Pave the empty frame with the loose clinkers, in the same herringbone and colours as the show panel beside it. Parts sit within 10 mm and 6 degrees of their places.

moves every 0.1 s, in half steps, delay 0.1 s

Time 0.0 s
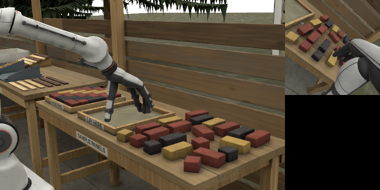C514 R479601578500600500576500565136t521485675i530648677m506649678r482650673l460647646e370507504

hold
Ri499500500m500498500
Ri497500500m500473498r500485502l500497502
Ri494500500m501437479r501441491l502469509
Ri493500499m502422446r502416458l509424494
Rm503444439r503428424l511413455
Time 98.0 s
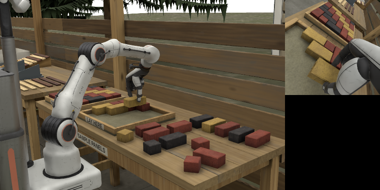C514 R482630744500600499442501581033t520528677i520601678m509564589r486561579l469559572e442552639

R490494510
R496492501
hold
hold
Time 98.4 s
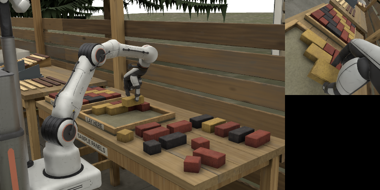C514 R480630747500600500441500580033t520528677i520601678m509564589r486561579l469559572e441553641

hold
hold
R502494496
hold
R501494494
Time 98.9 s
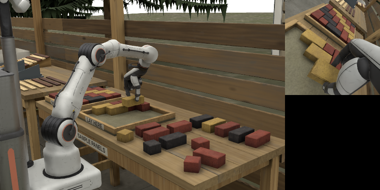C514 R481630747500600500441500581033t520528677i520601678m509564589r486561579l469559572e442553641

hold
hold
hold
R497512500
R497530500
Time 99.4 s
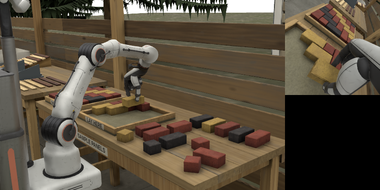C514 R481630747500600500441500581033t520528677i520601678m509564589r486561579l469559572e442553641

R499542498
R500540497
R502534499
R503528500
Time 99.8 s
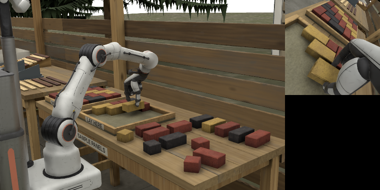C514 R480639747500600500441500580033t520528677i520601678m509564589r486561579l469559572e442554642

R503514500
R504510499t501531493i505472492
Rt500511498i501490498
R500498497t500499500i500501500
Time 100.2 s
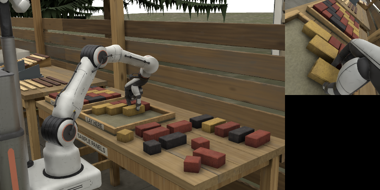C514 R481644747500600500441500581033t520528677i520601678m509564589r486561579l469559572e444555644

Ri499501500
Rt500498500i500501500
Rt500498500i500501500
Rt500496500i500504500m500499503r500499502l500499502
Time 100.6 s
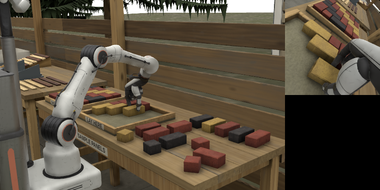C514 R481644747500600500441500581037t520526677i520604678m509564589r486561579l469559572e443555644

Rt501498500i501503500m500499508
Rt501501500m500499508r500497509l501497507
Ri501500500m500500509r500498505l501498505
R499498498501500502500m500499508r500498509l501498508
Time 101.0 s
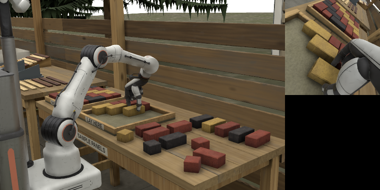C514 R481644747500600500441500581039t521524677i521607678m509563597r486559585l469557576e444555644

R502494496507500507500i500499500m500499507r500499507l501499506
R505492494515500511500t500501500l501499505
R506490491520500515500
R504490492524500517500m500500501r500500501
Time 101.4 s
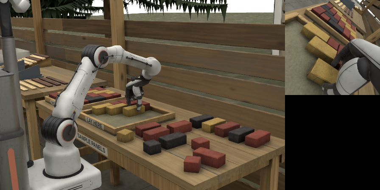C514 R481643747495600507441491580037t521526677i521607678m509562605r486557593l470555584e445555642

R500490497524500517500l500500501
R498490504520500515500r500500501
R489494512511500509500
R482498520t500504500
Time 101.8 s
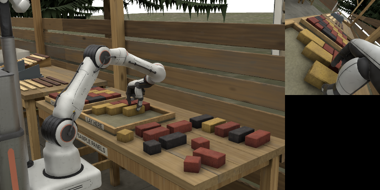C514 R481641748484596523443472577040t522522677i521607678m509562605r486557593l469555585e447555640

R479498522t499506499
R484500519t499509499
R491498509
Rt500508499
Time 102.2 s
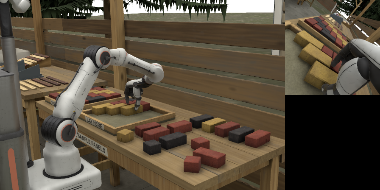C514 R478641752483596523443471577040t521523677i521607678m509562605r486557594l469555585e447556641

Rt500508499
Rt500507499
hold
R499494498t500504500i500501500
R499478498497500500500
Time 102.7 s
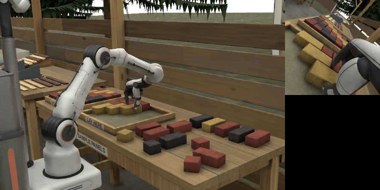C514 R478642753483596523443471577037t521526676i521607678m509562605r486557594l469555585e447556642

R503460493495500496500
R514446488488506489500
R528448478480512485500t500498500
R544460469477518484500t500496500
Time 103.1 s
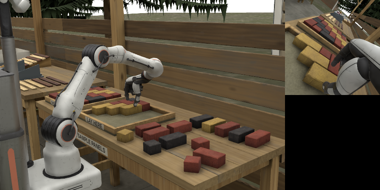C514 R479635751487597519444477579034t521529676i521608678m509562605r486557594l469555585e445554640

R559482462478522486500t500495500i500501500
R567494456480526489500t500491500i500506500
R572498452484528491500t500487500i500512500
R577498449491532494500t500484500i500516500
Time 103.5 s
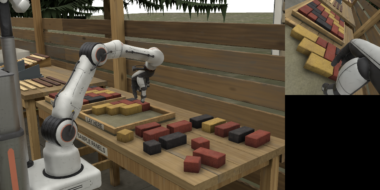C514 R492630743497600504456495590040t521524676i521609678m509562605r486557594l469555585e444551637

R582498443496536498500t500482500i500517500
R581498441499536498500t500482500i500517500
R580500444500534497500t500486500i500513500
R577500446500534497500
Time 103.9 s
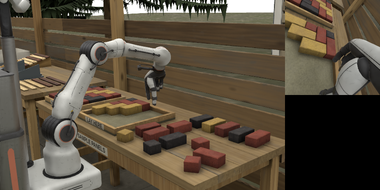C514 R509630731499600500481500598072t521503677i521630679m509562605r486557594l469555585e445549631

R579500445499536498500
R577500446500536500500
R575500447499536498500
R575502447500536497500
